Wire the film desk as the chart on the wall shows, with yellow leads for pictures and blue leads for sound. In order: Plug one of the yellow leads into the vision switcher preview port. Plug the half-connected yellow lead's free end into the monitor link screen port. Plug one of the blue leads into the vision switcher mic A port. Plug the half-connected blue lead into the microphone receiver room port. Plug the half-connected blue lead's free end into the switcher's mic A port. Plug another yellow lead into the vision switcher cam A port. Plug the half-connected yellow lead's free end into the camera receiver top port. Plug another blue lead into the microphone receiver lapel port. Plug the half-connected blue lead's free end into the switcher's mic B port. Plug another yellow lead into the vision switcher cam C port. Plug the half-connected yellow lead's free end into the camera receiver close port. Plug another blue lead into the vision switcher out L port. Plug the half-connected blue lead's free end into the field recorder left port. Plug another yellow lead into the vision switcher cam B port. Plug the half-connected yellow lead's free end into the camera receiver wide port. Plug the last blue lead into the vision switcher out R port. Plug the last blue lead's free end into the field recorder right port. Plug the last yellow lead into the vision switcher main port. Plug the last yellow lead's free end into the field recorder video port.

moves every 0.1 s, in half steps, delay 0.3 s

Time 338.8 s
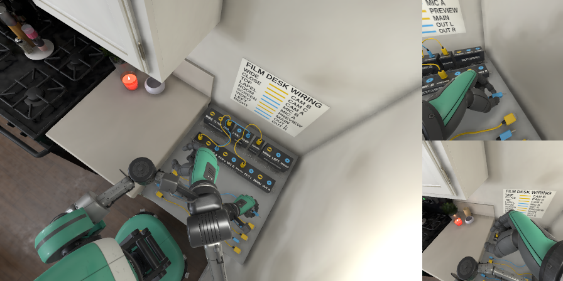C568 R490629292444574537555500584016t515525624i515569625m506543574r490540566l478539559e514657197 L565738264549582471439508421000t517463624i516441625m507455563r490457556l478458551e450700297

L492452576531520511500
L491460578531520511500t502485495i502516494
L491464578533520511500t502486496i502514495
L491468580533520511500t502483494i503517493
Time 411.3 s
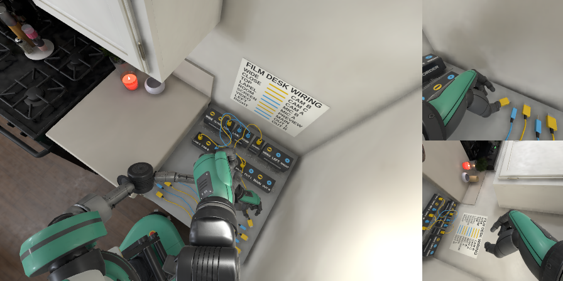C568 R518607280562567541445500584016t515525624i515568625m507544574r490540566l479539559e516641199 L564741261516577438402503480015t515475624i515432626m507456574r490460566l479461559e447709292

L500500500500500500500
hold
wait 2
L499504492
L500510482
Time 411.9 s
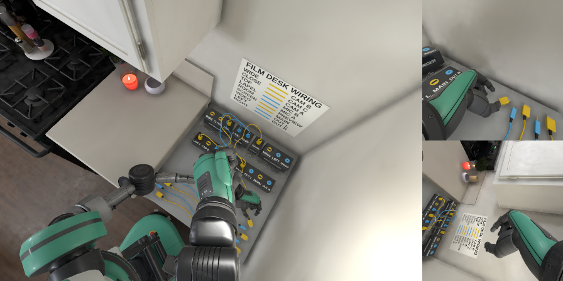C568 R518607280562567541445500584016t515525624i515568625m507544574r490540566l479539559e516641199 L564743261515574435402500478015t515475624i515432626m507456574r490460566l479461559e448710291

L498518476
L498522476
L500528482
L499528486
L501520492
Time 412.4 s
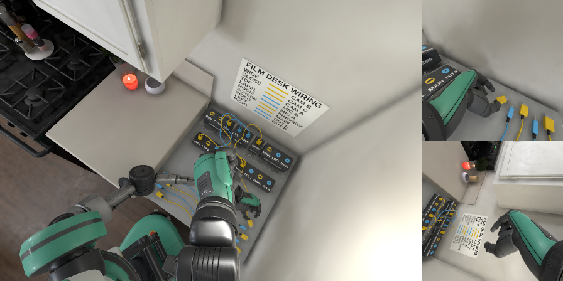C568 R518607280562567541445500584016t515525624i515568625m507544574r490540566l479539559e516641199 L564745258514575435402500478015t515475624i515432626m507456574r490460566l479461559e448711290

L500514496
hold
hold
Lt500498501i500503500
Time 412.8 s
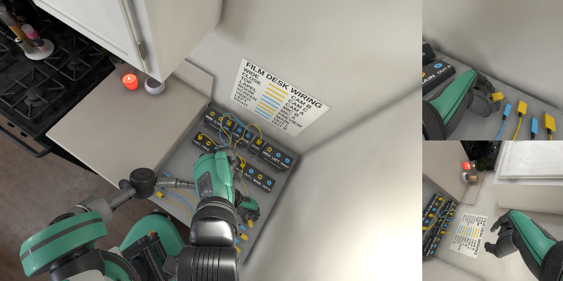C568 R518607280562567541445500584016t515525624i515568625m507544574r490540566l479539559e516641199 L564750255515574435402500478015t515475624i515432626m507456574r490460566l479461559e448713288

Lt500496501i500505500
Lt500495500i500506500
Lt499494500i500506500
Lt499494500i500506500
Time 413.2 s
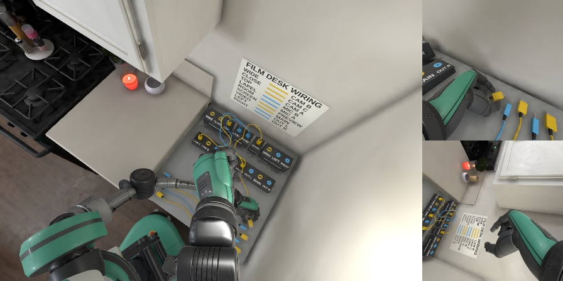C568 R517607280562567541445500584016t515525624i515568625m507544574r490540566l479539559e516641199 L564751255515574435402500478014t516474625i516433626m507456574r490460566l479461559e448713287

Lt499494498i500507498
Lt501482494i503518493m500500498r500500498l500500498
Lt502471488i505528487m500500497r500500497
Lt503468486i506530485m500500497l500500497
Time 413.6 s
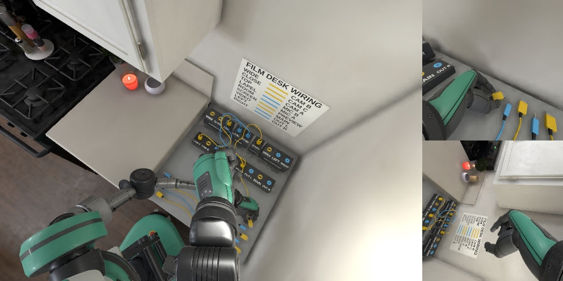C568 R517607280562567541445500584016t515525624i515568625m507544574r490540566l479539559e516641199 L564751255515574435402500478008t516470625i515438627m507456574r490460566l479461559e448713287

L498496500t503467485i506531484m500500497r500500497
L500488500m500500497r500500497l501499498
L500478500t502471488i505529487m500500497r500500497l501499498
L500474500t501479493i504521492m500500497r500500497l500499498e499488512
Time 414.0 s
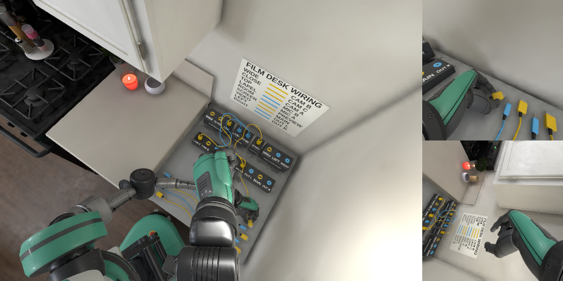C568 R517607280562567541445500584016t515525624i515568625m507544574r490540566l479539559e516641199 L564751255515574435402500478005t516468624i516440625m507456571r490460563l479461557e448713287

L500476500t500485495i502516495m500500497l500500498e499488510
L500480500t501485495i501516494m500500497r500499497l500500498e499492506
Lm500500497l500499498e500496502
L500496500m500500497
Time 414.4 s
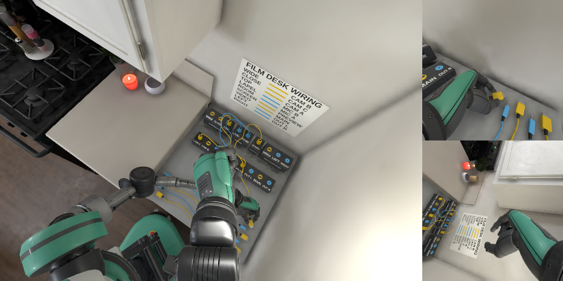C568 R518607280562567541445500584016t515525624i515568625m507544574r490540566l479539559e516641199 L564747255515575435402500478005t516468624i517439626m507456567r491460559l479459554e448712289

Lm500499498r499499499l500499499
hold
L500498500
L498486506506502499500r500498499
L495470516512504497500
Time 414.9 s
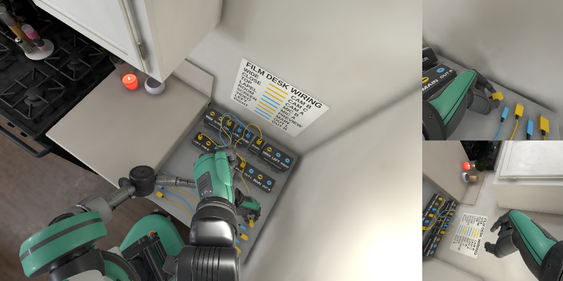C568 R518607280562567541445500584016t515525624i515568625m507544574r490540566l479539559e516641199 L564745255515575435402500478006t515468624i515439626m507455563r490458557l478458551e448711290

L491452531520508496500
L488442545527510494500
L483436563531512493500t502483495i503518494
L478438576533512493500
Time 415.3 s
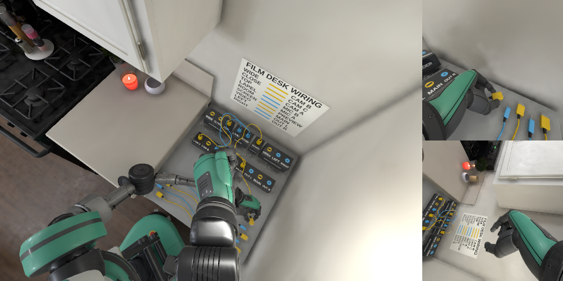C568 R518607280562567541445500584016t515525624i515568625m507544574r490540566l479539559e516641199 L563742257514578439402502480006t515468624i515439626m507455563r490457556l478458551e448710291

L475442584531514495500t503479493i504521492
L473450586531514495500t503484495i503516494
L472458590531512495500t502484495
L474462592531512493500e473466530
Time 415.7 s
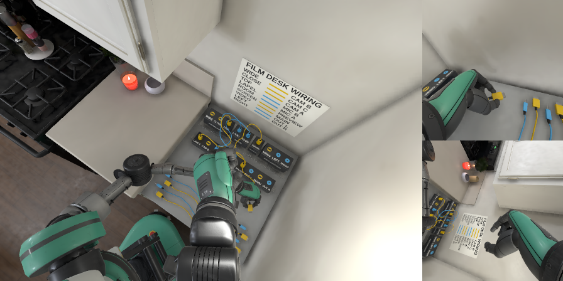C568 R518607280562567541445500584016t515525624i515568625m507544574r490540566l479539559e516641199 L559729272514589457401511490007t515469624i515439626m507455563r490457556l478458551e445702298

L474464592531512493500e474466528
L472470594531512495500
L470474594531512495500
L470478596531512495500
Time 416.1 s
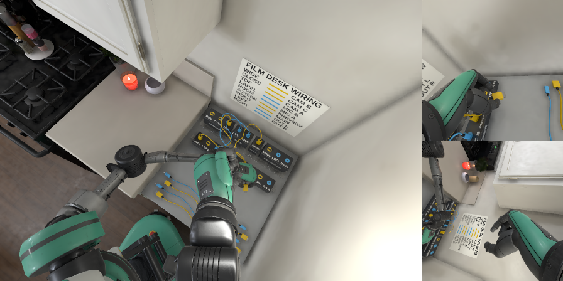C568 R518607280562567541445500584016t515525624i515568625m507544574r490540566l479539559e516641199 L553720292516596477401517502007t516469625i516439626m507455563r490457556l478458551e440695305

L472482598533512493500
L472486598533512493500
L470490596531512495500
L470492596531512495500
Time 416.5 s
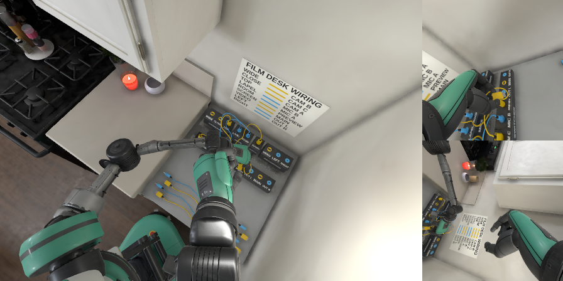C568 R518607280562567541445500584016t515525624i515568625m507544574r490540566l479539559e516641199 L548716310518598495403518513007t516469625i516439626m507455563r490457556l478458551e434691309

L470496598533512493500
L470502598533512493500
L470508594531512493500e481492508
L473510588531514495500
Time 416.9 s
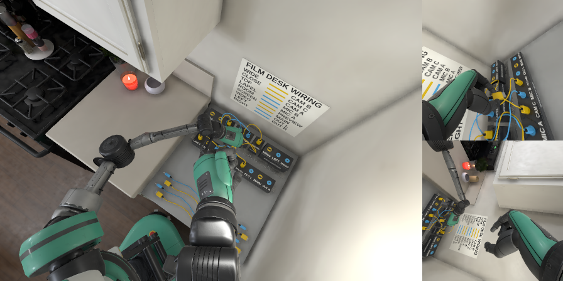C568 R518607280562567541445500584016t515525624i515568625m507544574r490540566l479539559e516641199 L541713334524595519406518528007t516469625i516439626m507455563r490457556l478458551e429688312

L475514582533512495500
L478520572533512493500
L479524562533512493500
L480528552531512493500
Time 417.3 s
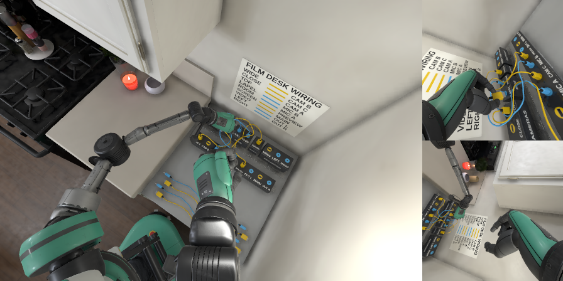C568 R518607280562567541445500584016t515525624i515568625m507544574r490540566l479539559e516641199 L535714352530589535409515538007t516469625i516439626m507455563r490457556l478458551e425687313

L484530543531512495500
L487532533527510494500
L492530523518508496500
L495528516510504497500
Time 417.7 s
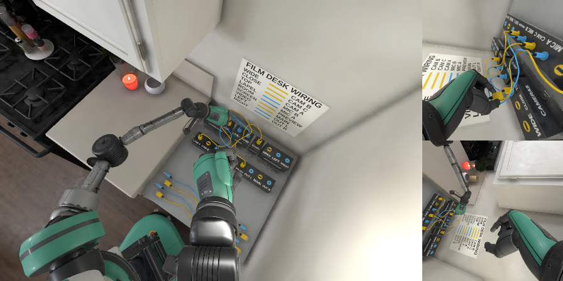C568 R518607280562567541445500584016t515525624i515568625m507544574r490540566l479539559e516641199 L530720368539575553414509550007t516469625i516439626m507455563r490457556l478458551e422690313

L499520508
L498514504502500500500
hold
L500502500
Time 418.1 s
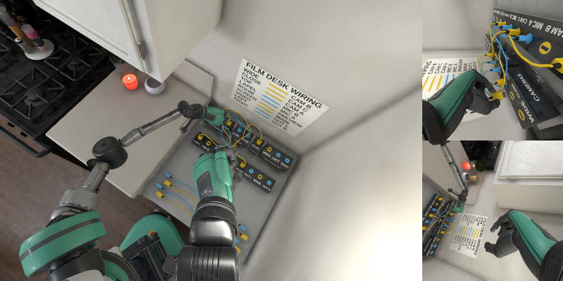C568 R518607280562567541445500584016t515525624i515568625m507544574r490540566l479539559e516641199 L529726373543568560417505555007t516469625i516439626m507455563r490457556l478458551e421693312

L500500500
hold
hold
L502508502499500494500
L502516504497500486500
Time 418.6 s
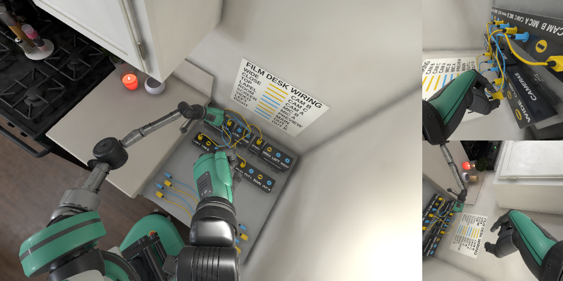C568 R518607280562567541445500584016t515525624i515568625m507544574r490540566l479539559e516641199 L529727373543567560417504555007t516469625i516439626m507455563r490457556l478458551e421694311

L502516504
L500508502
L500504500
L498504500
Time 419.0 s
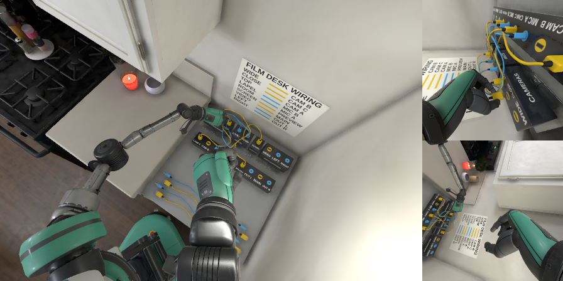C568 R518607280562567541445500584016t515525624i515568625m507544574r490540566l479539559e516641199 L529729374547566559417510555007t516469625i516439626m507455563r490457556l478458551e421696311

L498504502
hold
L498502502
L496502502
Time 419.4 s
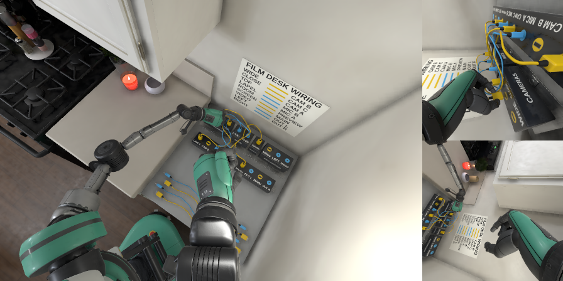C568 R518607280562567541445500584016t515525624i515568625m507544574r490540566l479539559e516641199 L529730374547565559417510555007t516469625i516439626m507455563r490457556l478458551e421697310

L498502502502500502500
L500502500504500504500t501481494i503519493
L502502498503500506500t501478492i504523491
L502504500503498506500t501475490i504525489
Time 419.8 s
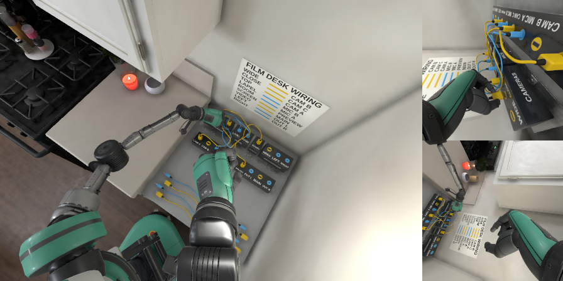C568 R518607280562567541445500584016t515525624i515568625m507544574r490540566l479539559e516641199 L529731374547565559417510555007t516469624i516439626m507455563r490457556l478458551e421697310

L500508500503500506500t502472489i502528487
L500506500504500504500t505470487i500531484
Lt507469487i503533484
hold
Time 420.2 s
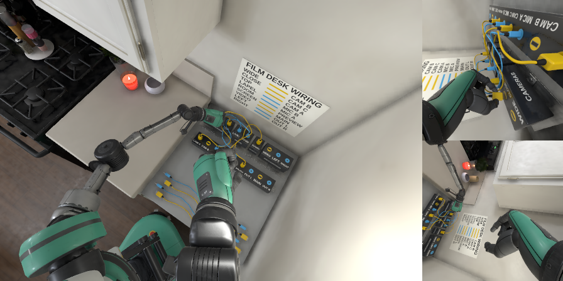C568 R518607280562567541445500584016t515525624i515568625m507544574r490540566l479539559e516641199 L529731374544565561416505555005t512467624i520439626m507455563r490457556l478458551e422696310

Lt508468486
hold
hold
hold
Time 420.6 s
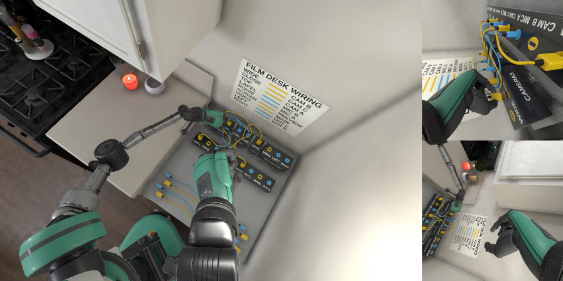C568 R517607280562567541445500584016t515525624i515568625m507544574r490540566l479539559e516641199 L529731374544565562416504555005t510467624i516440626m507455563r490457556l478458551e422696311

hold
L500498500
L500494500
L500490500t508471488i505531485
L500488500t507478493i503523491m500500499l500500499
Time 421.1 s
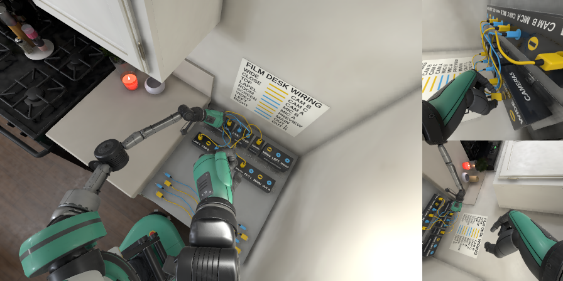C568 R518607280562567541445500584016t515525624i515568625m507544574r490540566l479539559e516641199 L529731374544565562416504555005t510467624i516439626m507455563r490457556l478458551e422696311

Lt506484496i502517494
hold
Li503518494
Lm500500501
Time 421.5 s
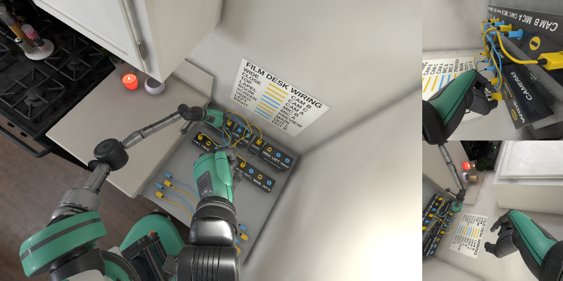C568 R518607280562567541445500584016t515525624i515568625m507544574r490540566l479539559e516641199 L529730374543565562416504555005t511468624i516439626m507455562r490457556l478458551e421696311

hold
hold
L500500498493496493500
L500500498487494487500
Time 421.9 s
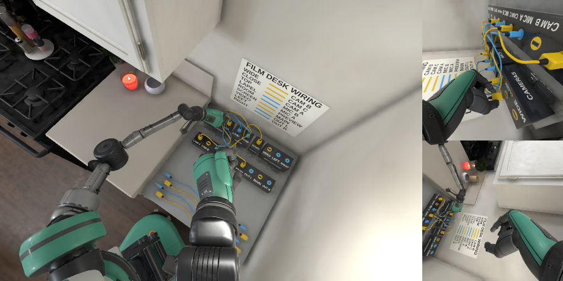C568 R518607280562567541445500584016t515525624i515568625m507544574r490540566l479539559e516641199 L529730374544565562416504555007t513469625i516439626m507455562r490456556l478458550e421696311

L498500500485492485500
L498502500487492485500
L498500500491494489500
L500502500496498496500
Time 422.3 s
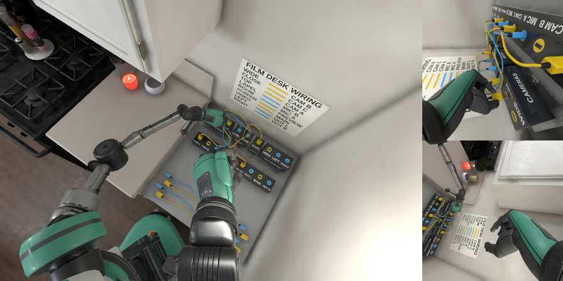C568 R518607280562567541445500584016t515525624i515568625m507544574r490540566l479539559e516641199 L529730374545566560416510553007t513469625i515440626m507455563r490456556l478458550e421697311

L500500500
L500504498
L498504500
L498502502
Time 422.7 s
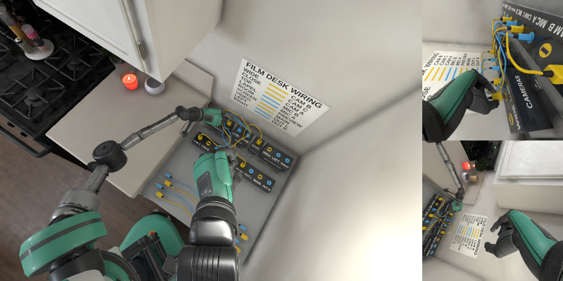C568 R518607280562567541445500584016t515525624i515568625m507544574r490540566l479539559e516641199 L529730374548566557415520548007t513469625i515440626m507455563r490456556l478458550e419699310

L496502502
L496502502
L498502502502500502500
L500502502503500506500
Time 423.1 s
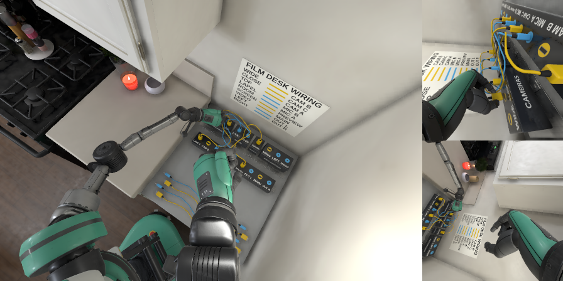C568 R518607280562567541445500584016t515525624i515568625m507544574r490540566l479539559e516641199 L529731374548566558415520548007t513469625i515440626m507455563r490456556l478458550e419699310

L502504500503500506500e501488506
L502504498503500506500t503480494i503520493l500500501
L502506498503500506500t504477492i504523491
L502508500t505474490i505526489
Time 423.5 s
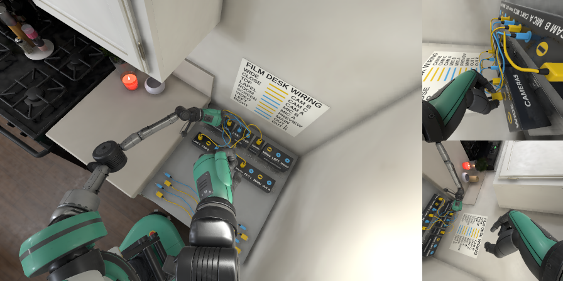C568 R517607280562567541445500584016t515525624i515568625m507544574r490540566l479539559e516641199 L529731374547566558414518549007t513469625i515439626m507455563r490456556l478458550e419698310

L502508500502500502500t505471488i505529487
Lt505469487i506532485
Lt506466485i506535483
L500506502i506535482
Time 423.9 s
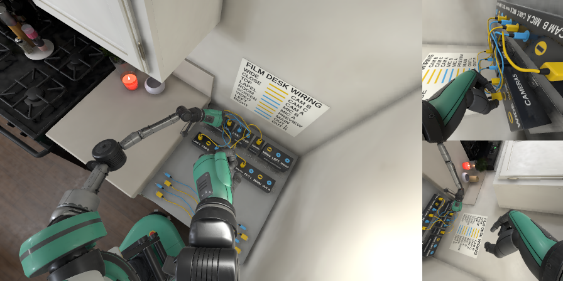C568 R517607280562567541445500584016t515525624i515568625m507544574r490540566l479539559e516641199 L529731374545566560414514549006t513468625i515439626m507455563r490456556l478458551e419697311

hold
hold
hold
L498508502500498502500
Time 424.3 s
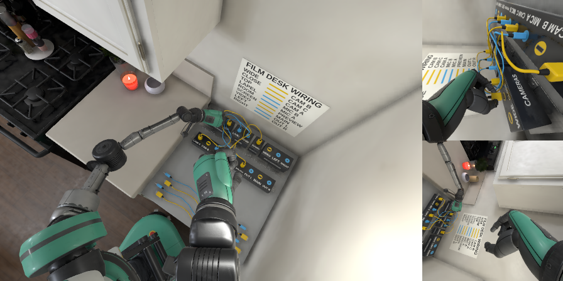C568 R518607280562567541445500584016t515525624i515568625m507544574r490540566l479539559e516641199 L529731374544566560414513549005t511467624i516439626m507455563r490456556l478458551e419697311

L496510504500496502500
L494512505500502502500
L496514506500506502500
L498516506500496502500
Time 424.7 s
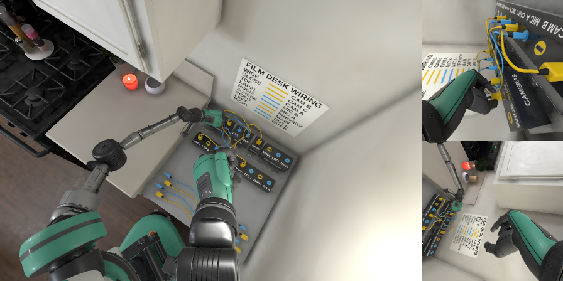C568 R517607280562567541445500584016t515525624i515568625m507544574r490540566l479539559e516641199 L529731374544566561414513549005t511467624i515439626m507455563r490456556l478458551e419697311

L498518504498484502500
L496518506500490502500
L493520507500504502500
hold
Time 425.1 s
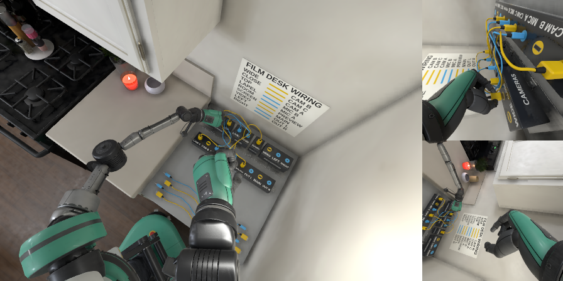C568 R517606279562567541445500584016t515525624i515568625m507544574r490540566l479539559e516641199 L529732374545566560414513550005t511467624i515439626m507455563r490456556l478458551e419697311

hold
hold
L496518506500494504500
L496518506500490504500
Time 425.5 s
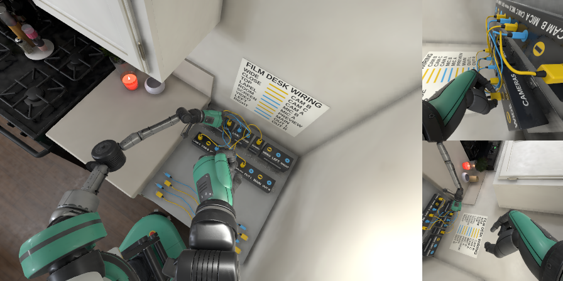C568 R517606279562567541445500584016t515525624i515568625m507544574r490540566l479539559e516641199 L528732374543566561413514547004t510466624i515438626m507455563r490456556l478458551e419697311

L495520510500488504500
L495520510498488502500
L495520508
hold
